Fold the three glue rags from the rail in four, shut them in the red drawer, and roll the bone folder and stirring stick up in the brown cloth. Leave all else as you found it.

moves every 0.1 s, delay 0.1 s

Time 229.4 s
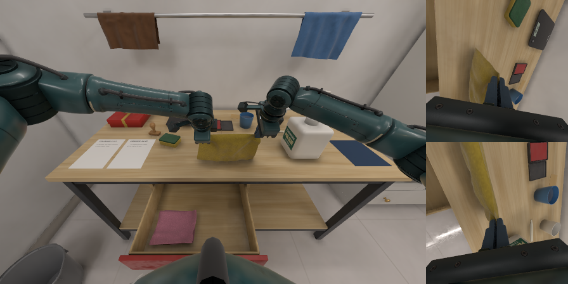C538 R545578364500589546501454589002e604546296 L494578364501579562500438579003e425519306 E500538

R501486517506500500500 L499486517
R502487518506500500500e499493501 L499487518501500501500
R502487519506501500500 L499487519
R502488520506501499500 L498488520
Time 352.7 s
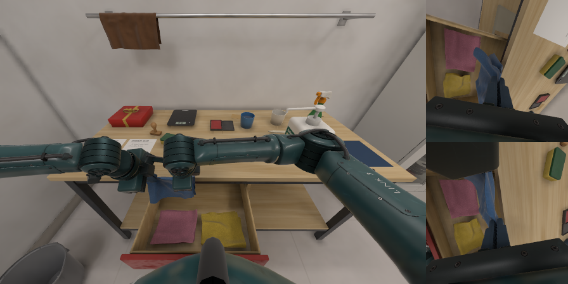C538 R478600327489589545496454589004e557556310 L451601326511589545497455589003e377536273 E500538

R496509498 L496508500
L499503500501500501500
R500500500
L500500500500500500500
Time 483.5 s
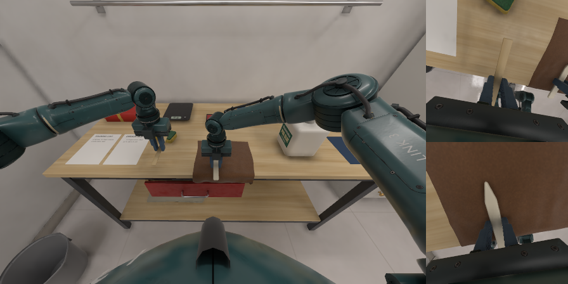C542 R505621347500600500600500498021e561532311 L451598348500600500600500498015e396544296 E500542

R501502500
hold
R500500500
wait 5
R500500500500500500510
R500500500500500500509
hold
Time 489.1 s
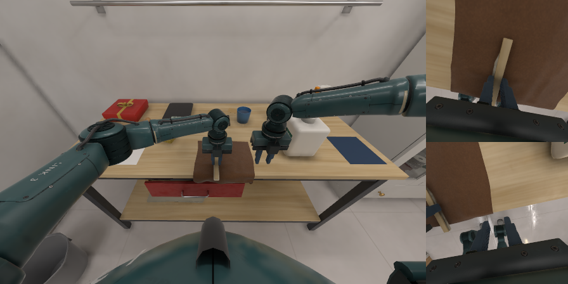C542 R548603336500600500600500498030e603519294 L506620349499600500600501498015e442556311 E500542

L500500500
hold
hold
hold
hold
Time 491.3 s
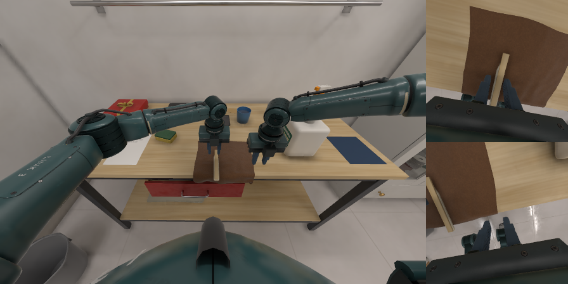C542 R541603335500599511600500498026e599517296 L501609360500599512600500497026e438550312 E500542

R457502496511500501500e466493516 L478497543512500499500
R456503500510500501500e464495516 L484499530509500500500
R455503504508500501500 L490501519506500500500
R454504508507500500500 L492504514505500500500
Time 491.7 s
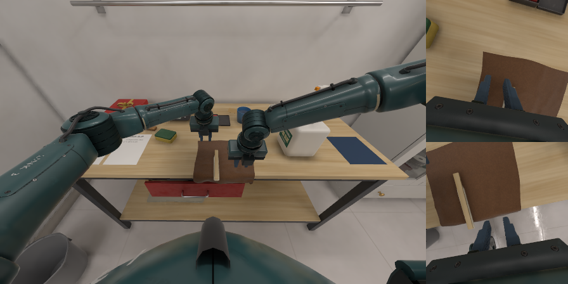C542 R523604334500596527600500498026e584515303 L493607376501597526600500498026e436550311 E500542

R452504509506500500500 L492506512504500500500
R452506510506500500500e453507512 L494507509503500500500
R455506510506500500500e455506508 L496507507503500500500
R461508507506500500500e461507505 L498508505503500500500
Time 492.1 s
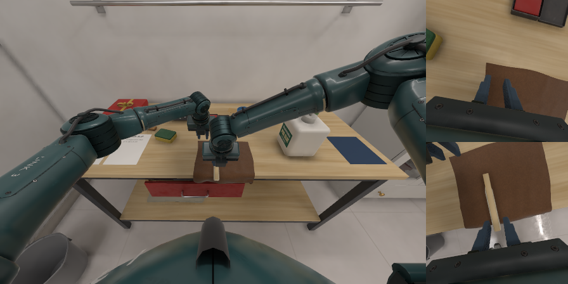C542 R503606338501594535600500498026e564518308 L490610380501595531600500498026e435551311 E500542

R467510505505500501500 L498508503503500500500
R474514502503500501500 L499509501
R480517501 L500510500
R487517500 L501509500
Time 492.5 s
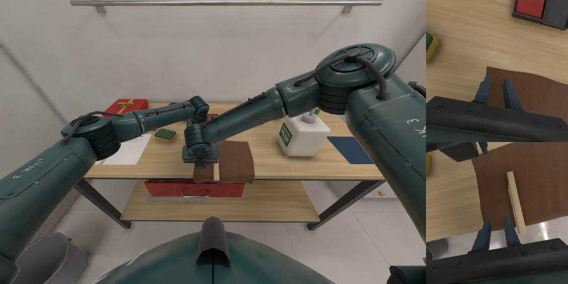C542 R491611340501592540600500498026e553524310 L489613381501594534600500498026e435553311 E500542

R492513500 L501506500
R496507500501499500500
hold
hold
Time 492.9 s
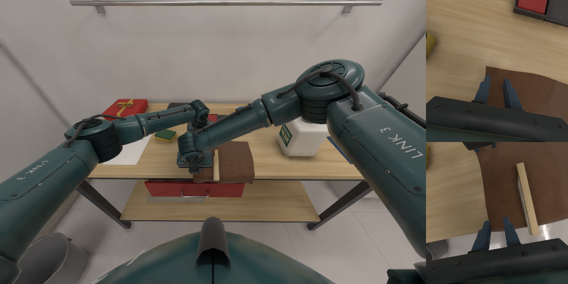C542 R488615341501591541600500498026e550527310 L490616381501594534600500497026e435554311 E500542

hold
R501504500 L499504500
R502509500 L498508500
R502511500 L498511500500499501500
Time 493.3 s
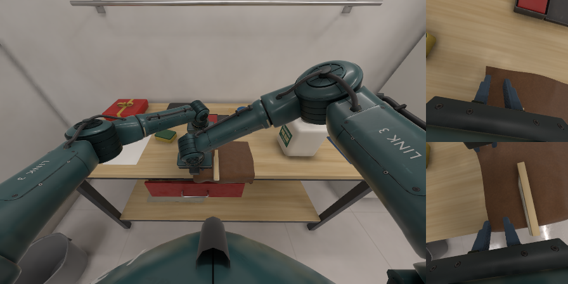C542 R488617340501591541600500498026e550528310 L489617381501594534600500497026e435555311 E500542

R501510500 L499510500e503501500
R501507499 L500506500
hold
hold
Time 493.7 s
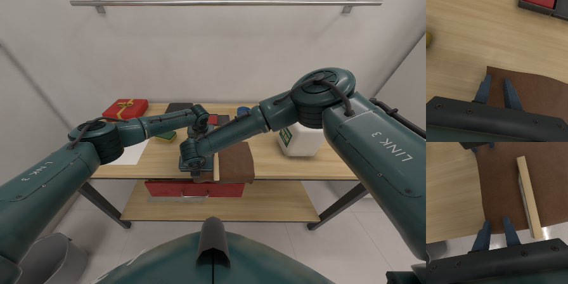C542 R488620340501591541600500498026e550530311 L489620381500594534600500498026e436555311 E500542

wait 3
R500500501 L500501501
R500501501 L500502501
R500502501 L500503501
R500502501 L500503501
R500502501 L500503501
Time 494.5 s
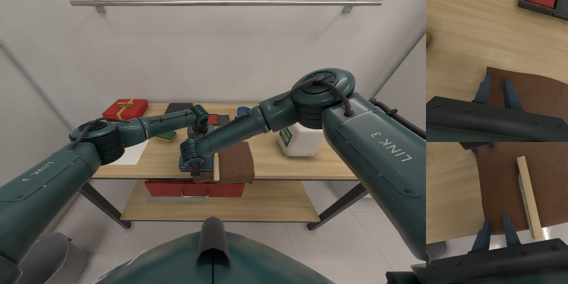C542 R488621341501591541600500498026e550530311 L489621382500594534600500498026e437556311 E500542

R500503501
L500503500
hold
hold
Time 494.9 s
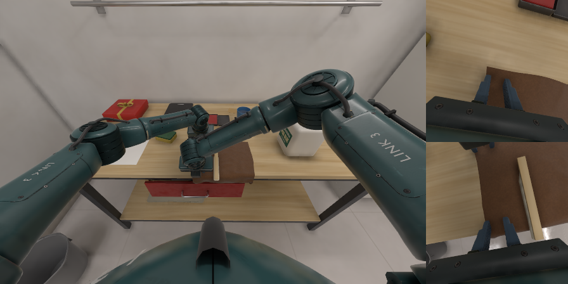C542 R488621341501591541600500498026e550530311 L489621382500594534600500498026e437556311 E500542

hold
R500503500499501500495 L500503500500500500495
hold
R500502500500500500495 L500503500500500500495
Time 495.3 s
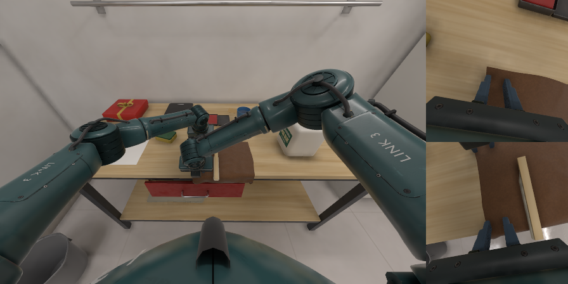C542 R488621341501591541600500498021e550530311 L489621382500594535600500498021e437556311 E500542

hold
R501503500500500500495 L499503500499500500495
hold
R501503500499500500497 L500503500500500500496
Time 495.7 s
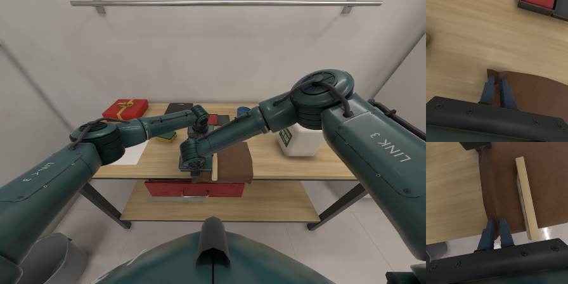C542 R488621341500591541600500498012e550530311 L489621382501594534600500498012e437556311 E500542

hold
R500503500499500500497 L500504500500500500497
hold
R500503500500500500497
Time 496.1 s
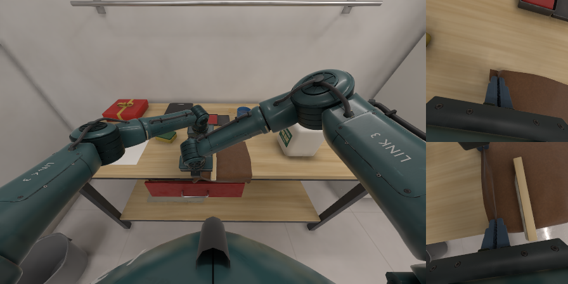C542 R488621341500591541600500498002e550530311 L489621382500594535600500498002e437556311 E500542

L500503500
L500503500499500500497
R500503500499500500504
L500504500
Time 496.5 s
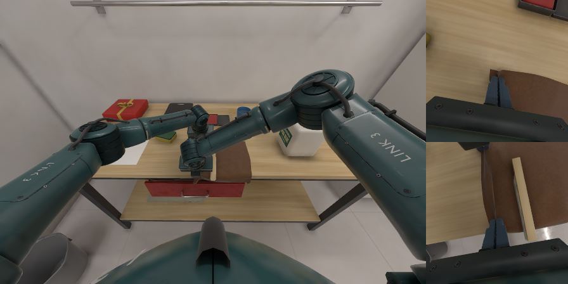C542 R488621341500591541600501498002e550530311 L489621382500594534600500498002e437556311 E500542

R500502500 L500504500500500500504
L500503500
R500503500
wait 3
L500504500
hold
hold
R501500500 L501501500
R501497500 L502498500
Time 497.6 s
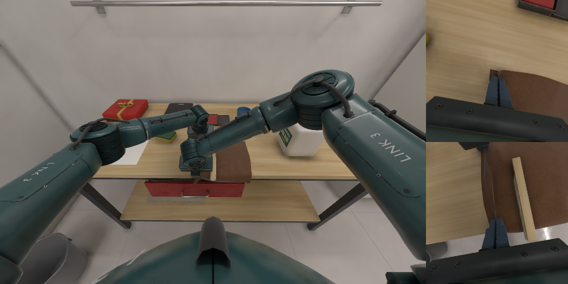C542 R488621341500591541600500498002e550530311 L489621382500594535600500498002e437556311 E500542

R503493500500500499500 L504494500
R504490500 L505490500
R505489500500500500500 L506489500
R506490500500500502500 L506489500499500500500
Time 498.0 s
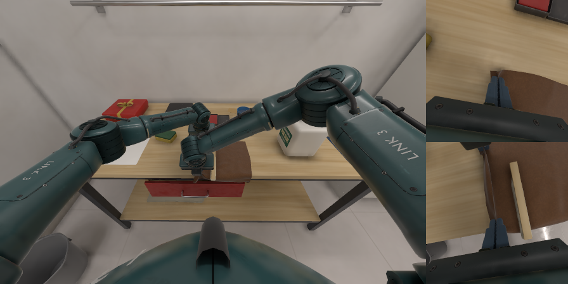C542 R490617341501591541600500498002e552528311 L491617382500594534600500498002e438554311 E500542

R507490500500500503500 L507490500
R509491499500500503500 L509491500
R509492499499500503500 L510493500
R510494500500500503500 L510494500500500501500
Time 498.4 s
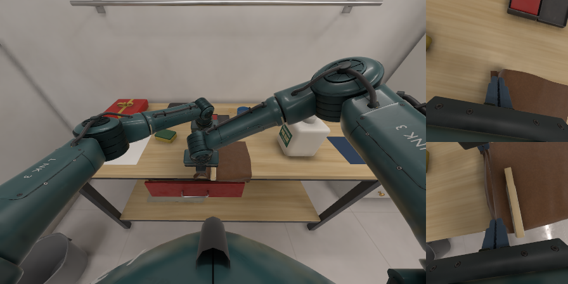C542 R493613341497591540600504498002e559525310 L494613382500594533600500498002e441553311 E500542

R511496500500501504500 L510495500
R511497499500501505500e517495498 L512496500500500501500
R511497500500500505500 L511498500
R511498500500500505500 L512498500501500501500
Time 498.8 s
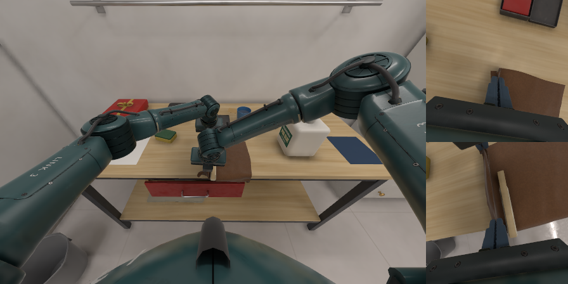C542 R498611341491591541599511498002e566523310 L499612382499594533600502498002e446552312 E500542

R512500499499500505500 L511499500
R511501499500500505500 L512501500500500501500
R511503499500500506500 L510503500500500502500
R510504499500500506500 L511504500
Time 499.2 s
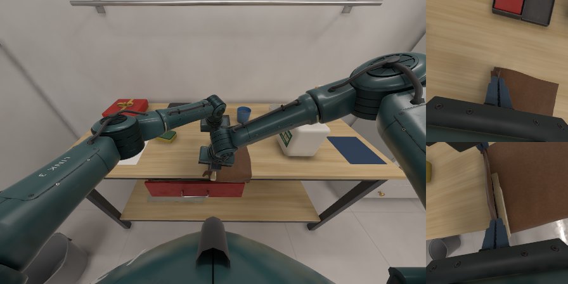C542 R502612340484590541598518498002e574524309 L504612382497594534600503498002e452552311 E500542

R508504500500500505500 L509504500
R505503500500500503500 L506503500
R503502500500500502500
L501501500500500501500
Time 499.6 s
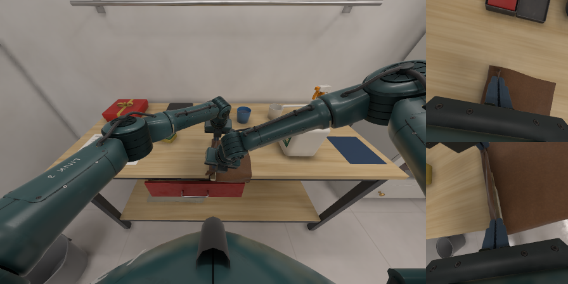C542 R505613340479589541597524498002e579526308 L506613382497594534600504498002e455552311 E500542

hold
L500500500
hold
hold
R501500499500498501500 L501501500
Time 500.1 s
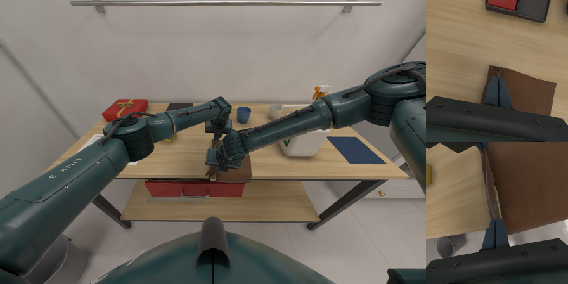C542 R505613340479589541597524498002e580526308 L506613382496594534600505498002e456552311 E500542

R503501499500495502500 L502501501
R505502499499493502500 L504502501501500500500
R505502499499491503500e511498496 L506502500502500500500
R504502499500490504500 L505503500
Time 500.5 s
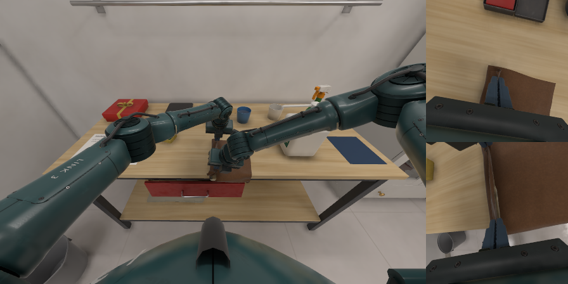C542 R507614340473588538596527507002e584526306 L508614382496594535600505498002e457553310 E500542

R504503498500489504500 L505503501
R504504498499489503500e516507495 L504504501501500500500
R504503499499489502500e516510495 L504504501
R504503499499490502500 L504504501
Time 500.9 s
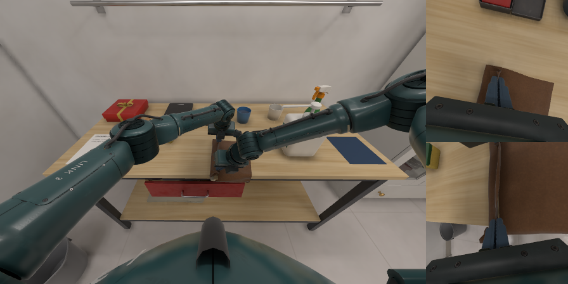C542 R508615340463587533593531521002e590529304 L510615382496593536600505498002e459554310 E500542

R503503499499490502500 L504504501
R503504498499489502500e507503497 L503504500
R503504499500489502500e511509496 L502505501
R502504499500491501500e509509497 L502504501
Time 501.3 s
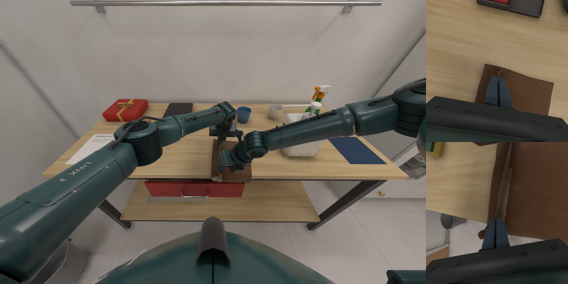C542 R510616340456586527588534535002e594531303 L511617382496593535600505498002e461555309 E500542

R501503499499494501500 L502503501
R500501499499496500500
hold
hold
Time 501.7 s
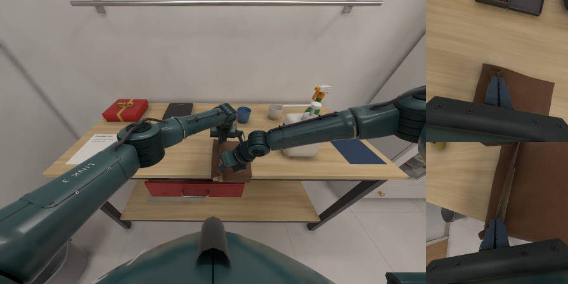C542 R510617340454586524585534540002e594532303 L512618382496593536600505498002e462555309 E500542

L500500501
hold
R499501498500500500522 L500500501501500500522
hold
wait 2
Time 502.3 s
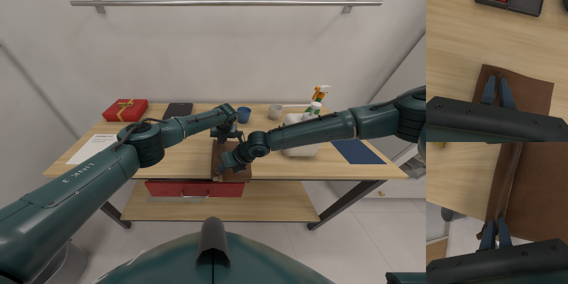C542 R510617339454586524585534540017e594532303 L512618382496593536600505498019e462555309 E500542

hold
hold
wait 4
R501499500 L501499499
R502498500 L502498499
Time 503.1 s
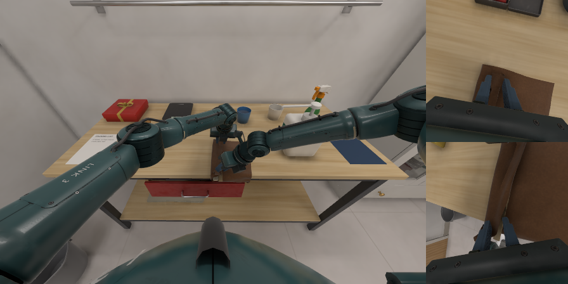C542 R510617339454586524585534540024e595532302 L512618382496593536600505498024e462555309 E500542

R504496501 L503496499
R505492500 L504492499
R507488499 L505488499
R508485498500501500500 L505485499
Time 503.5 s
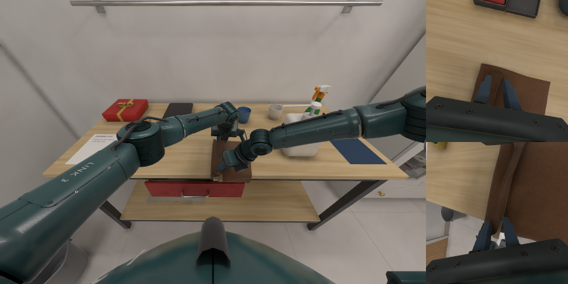C542 R512614339454586524585534540024e597530301 L513615381496593536600505498024e462554309 E500542

R510485497501502500500 L503484498499500499500
R513485493503504501500 L499483497498500499500
R515485488505506502500 L495483495498500498500
R518484483506508503500e525496480 L493482493497500498500
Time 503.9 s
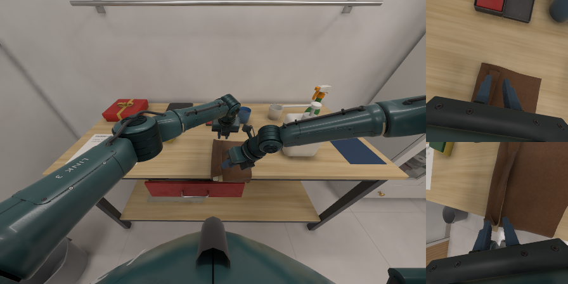C542 R517608336455584530587534536024e604527296 L513608380498594535600503498024e459550310 E500542

R519484480505508503500 L491481492497500497500e478488505
R517487481504506502500 L491484492
R513490485503504501500 L492488493499500499500
R508495491 L496494496
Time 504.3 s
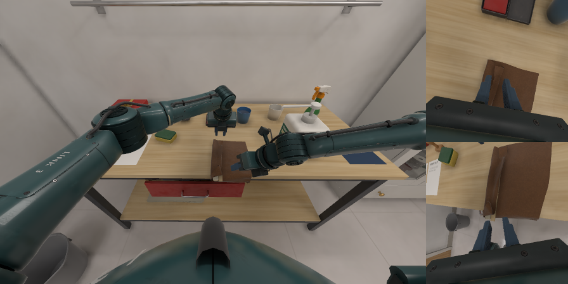C542 R524602328455580539589534531024e614528287 L510601377500595532600501498024e451547312 E500542

R503499497501501500500
L500500500499500500500
hold
hold
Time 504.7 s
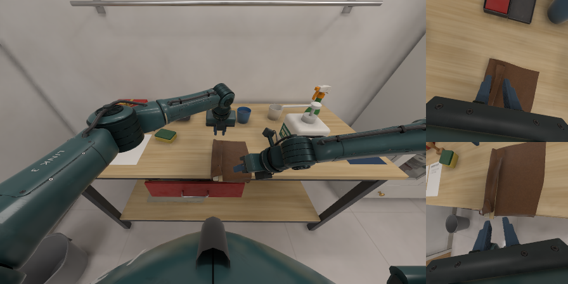C542 R525602328456580541589534530024e615528286 L509601376500595531600500498024e451546312 E500542

hold
Re506511497
Re508525495
R500500500e509529494
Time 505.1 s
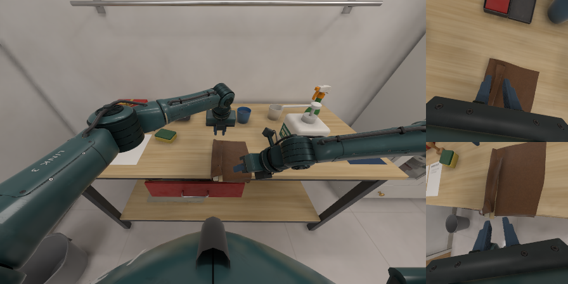C542 R525602328456580540589534530024e616533285 L509601376500595531600500498024e451546312 E500542

Re508530494
Re506530493
Re505529493
Re503529493
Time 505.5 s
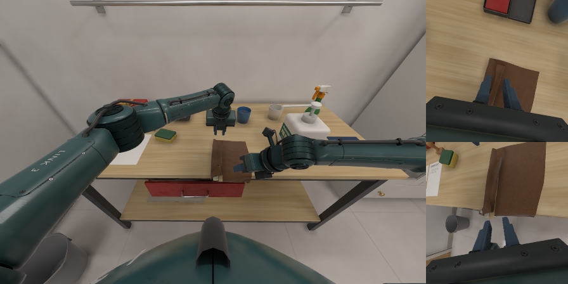C542 R525602328456580540589534530024e619545283 L509601376500595531600500498024e451546312 E500542

Re502528493
R500500501e501527493
Re500527493
R500500500500500501500e498528492
